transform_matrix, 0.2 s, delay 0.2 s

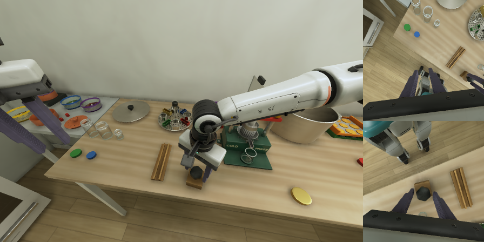R 364 -54 70, 0 0 -100, 62 78 0, 64. L 333 301 277, 0 0 -100, 57 -82 0, 36. Base. Head 0 41. Camera 154 0 501, 75 0 -66, 0 -100 0
right matrix: -0.784 0.621 0.000 0.364 0.621 0.784 0.003 -0.054 0.002 0.003 -1.000 0.070; gripper: 0.064
left matrix: 0.821 0.571 0.003 0.333 0.571 -0.821 0.000 0.301 0.003 0.002 -1.000 0.277; gripper: 0.036
base: 0.000 0.000 0.000
head: 0.001 0.722

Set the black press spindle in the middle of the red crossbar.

right matrix: -0.784 0.620 0.000 0.364 0.620 0.784 0.004 -0.054 0.002 0.003 -1.000 0.070; gripper: 0.038
left matrix: 0.821 0.571 0.003 0.333 0.571 -0.821 0.000 0.302 0.002 0.002 -1.000 0.277
